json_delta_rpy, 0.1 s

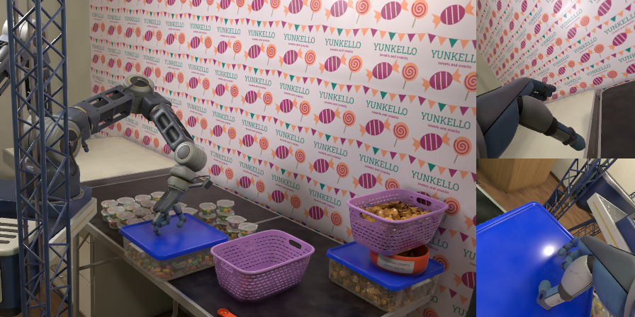R 230 -457 84, -5 -17 -98, -71 70 -9, 35, tips 12 9 93, 11 76 95, 6 37 62, -8 34 55. L 719 -59 196, 44 -49 -75, -82 11 -56, 81, tips 13 11 103, 18 -89 104, 3 -89 105, -11 -90 102. Camera -1113 -718 688, 96 6 -27, 8 -99 7

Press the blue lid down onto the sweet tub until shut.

{"right": {"position": {"x": 2.0, "y": -2.5, "z": 16.3}, "rotation": {"roll": -2.0, "pitch": 0.1, "yaw": -0.1}, "grip": 0.54, "thumb": {"thumb_x": 0.4, "thumb_y": 2.3, "thumb_z": 0.6}, "index": {"index_x": 1.5, "index_y": -7.1, "index_z": 1.5}}}
